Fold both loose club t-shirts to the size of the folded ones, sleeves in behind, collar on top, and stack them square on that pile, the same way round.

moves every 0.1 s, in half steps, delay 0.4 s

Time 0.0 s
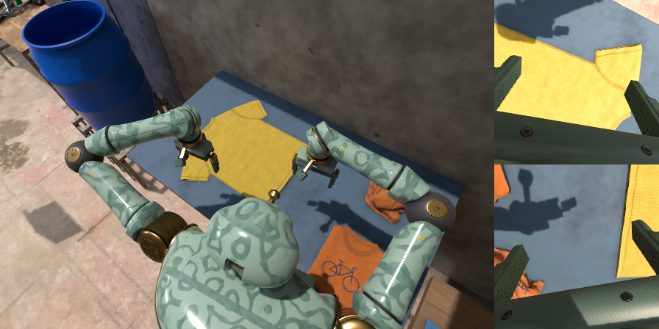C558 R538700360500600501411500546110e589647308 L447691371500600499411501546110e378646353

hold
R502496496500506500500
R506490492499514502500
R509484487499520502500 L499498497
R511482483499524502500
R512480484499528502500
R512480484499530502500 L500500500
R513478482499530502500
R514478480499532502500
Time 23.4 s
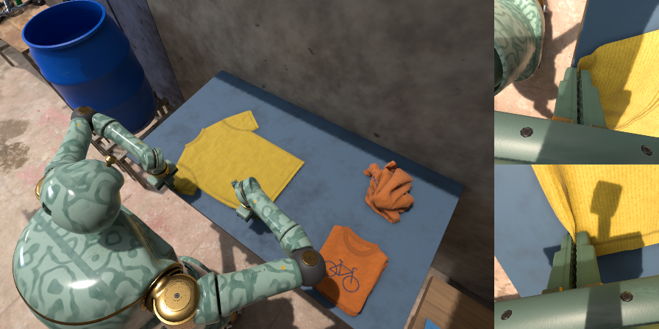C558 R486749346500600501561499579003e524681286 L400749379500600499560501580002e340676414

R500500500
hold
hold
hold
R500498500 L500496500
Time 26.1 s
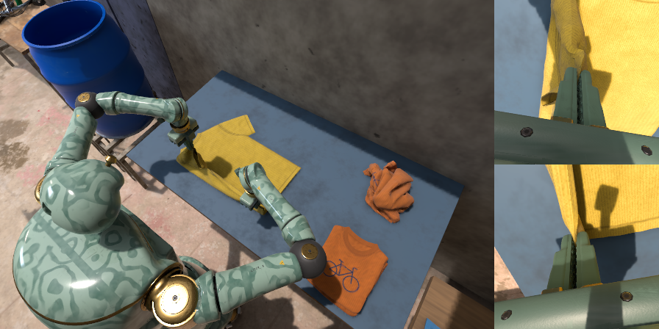C558 R491738354500600499560500580003e524674290 L426722412500600499561501579002e355661415

R508518511 L526550533
R505518507 L519550525
R505520504 L515550519
R503520504 L511552514
R503518504 L508550511
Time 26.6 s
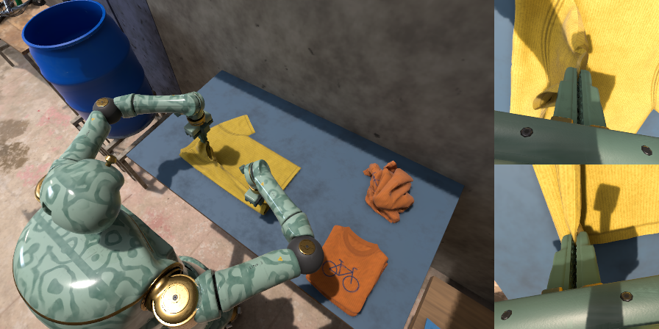C558 R495742358500600499561500580003e522676293 L437731426500600500561501579002e366668415

R501516503 L505544507
R500510500 L503526504
hold
hold
hold
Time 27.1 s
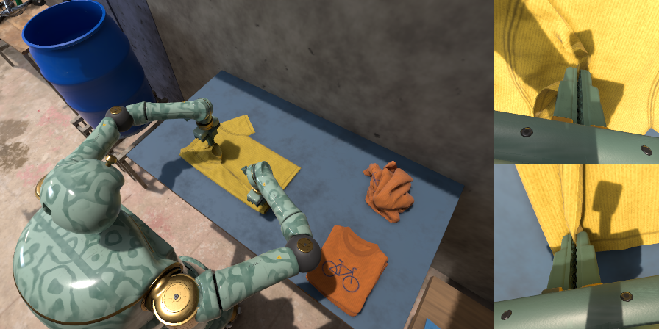C558 R496747360500600499561500580003e522679294 L441745431500600500561500579002e372677413

hold
hold
hold
hold
hold
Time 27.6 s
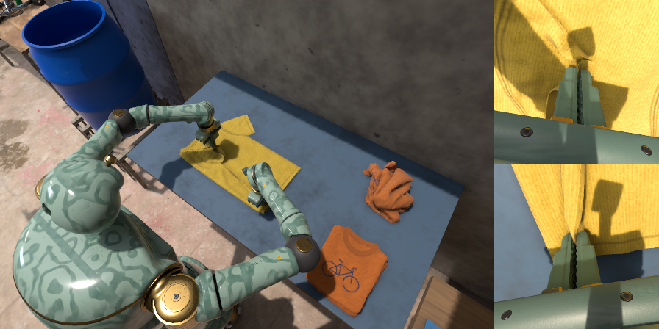C558 R496749360500600499561500580003e521680294 L441748431500600500561500579002e373679412

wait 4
R495498496 L496498494
R493498492501500503500 L492498489
R492498489 L490500488498500499500
R491498487500502500500 L490500488
R491498487 L490500488
R492498489 L491498491
L495498493
R497500496
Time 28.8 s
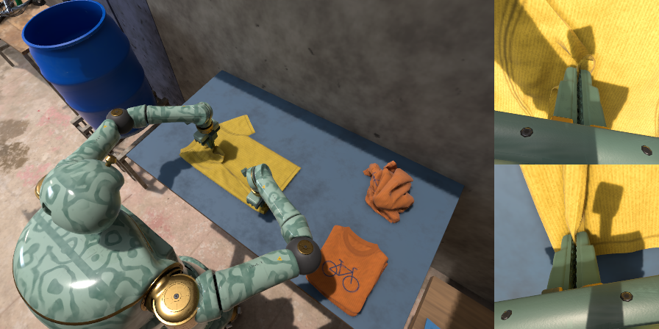C558 R495749359499600500561500579003e522680293 L440748430500600500561500579002e371679413

hold
hold
hold
R500498500
hold
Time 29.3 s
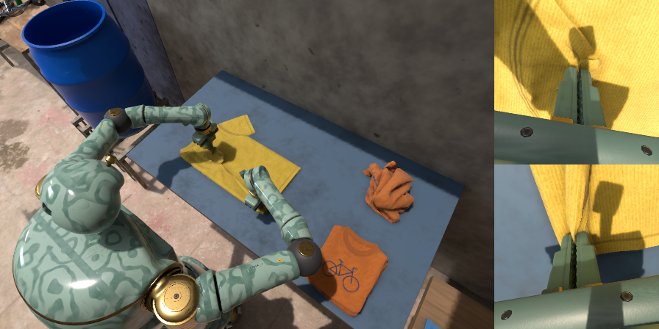C558 R494749357500600500561500579003e522680292 L438748428500600500561500579002e369679413

R502498501 L502498501
R507500508 L507500508
R512500517 L512500517
R514500520 L516500521
R514500518 L514500520502498501500
R509500509 L510500512
R504498502
hold
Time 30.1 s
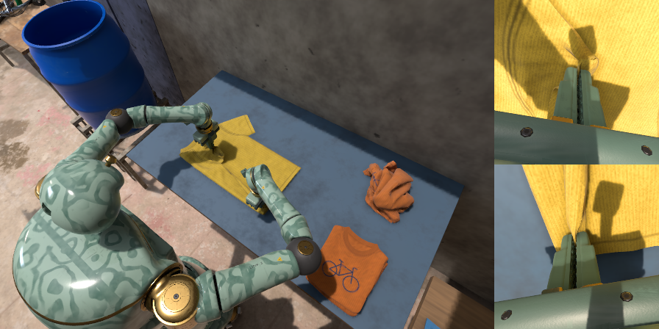C558 R495749359500600500561501579003e522680293 L440748430500600499561500579002e371679413

R498498499502500501500 L498498499
hold
hold
R502500501498498499519 L500498500500502500520
R505500504499498497536 L503498504500502500537
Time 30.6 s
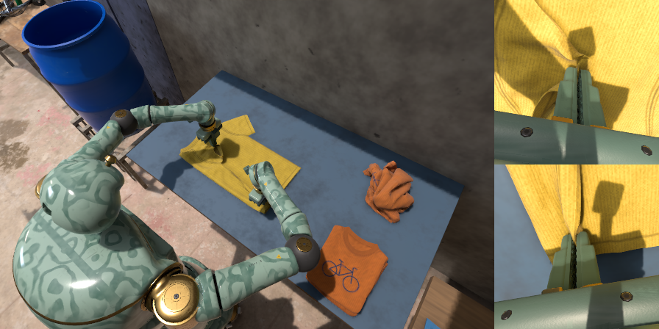C558 R498749361500600500561500579003e521679295 L442749433500600500561500580002e375680412

R506500510 L507498508
R510498516500500500506 L511496514500500500505
R513494520 L514494518
R516490521 L516492521
R518482522 L516484521
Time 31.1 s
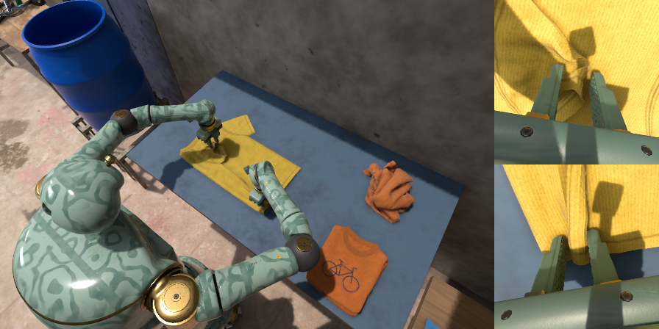C558 R498749362500600500560500580038e521679295 L442748433500600500561500579039e375680411

R517472524 L519472520500500500500
R518454527 L516454521
R522438528 L514438518e523464494
R524428532 L508428511e513456497
R524428532 L503428504
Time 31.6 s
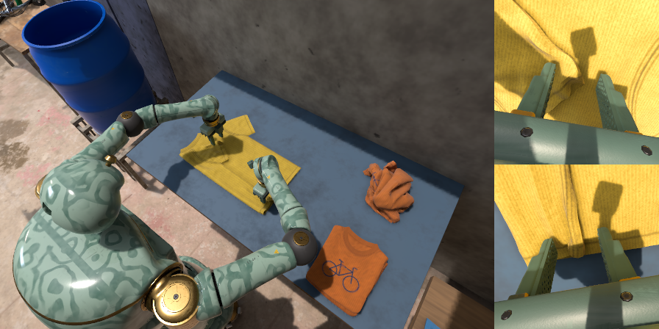C558 R502747367500600500560500580044e520678299 L446747438500600500561500579044e382680409

R514452520 L499454502
R504484506 L499484502
hold
L501498498
hold
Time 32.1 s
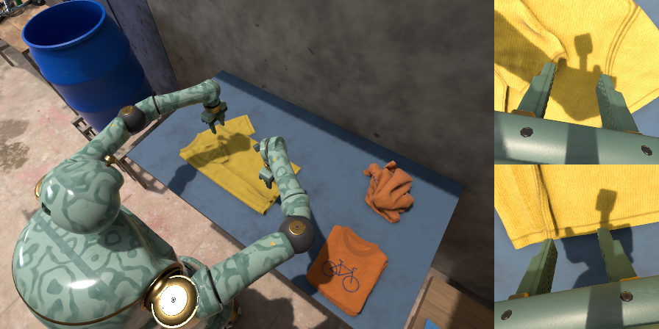C558 R508731375500600500560500580044e517669304 L450730442500600500561500579044e387671408

B501500500
B503500500
B506500500
B508499500
B509499500
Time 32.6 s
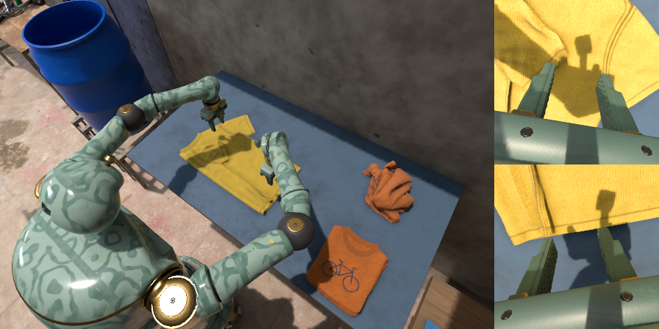C558 R509729376500600500560500580044e517667305 L450728443500600500561500579044e387670408

B511499500
B513499500
B515499500
B517499500
B518499501
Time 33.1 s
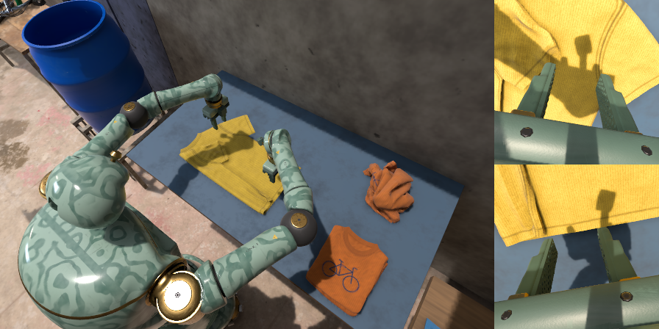C558 R511729379500600500560500580044e519668307 L452728446500600500561500579044e389670410

B518499501
B519499500
B520498500
B521498500
B520499500
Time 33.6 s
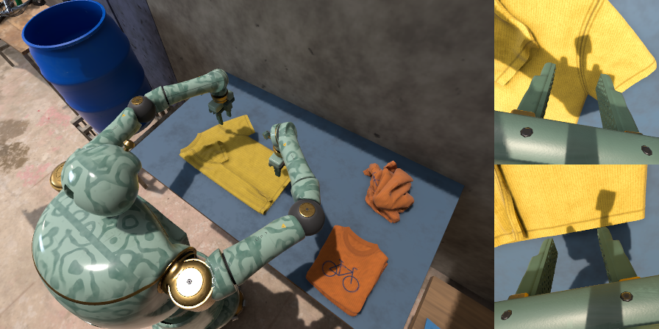C558 R517729386500600500560500580044e525668314 L458729452500600500561500579044e394670417

B520499500
B519498500
B519498500
B518499500
B517499501
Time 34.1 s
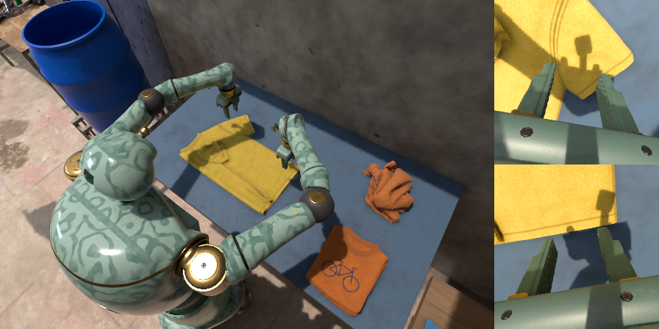C558 R524729395500600500560500580044e532668322 L465729461500600500561500579044e401670425

B515499501
B513499500
B511499500
B510499500
B508500500
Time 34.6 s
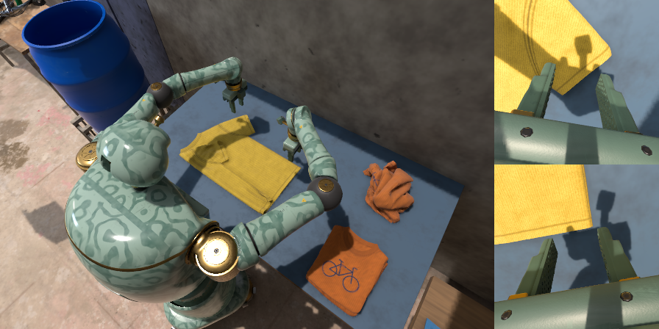C558 R530729402500600500560500580044e538668330 L471729468500600500561500579044e408670433

B506500500
hold
hold
hold
hold
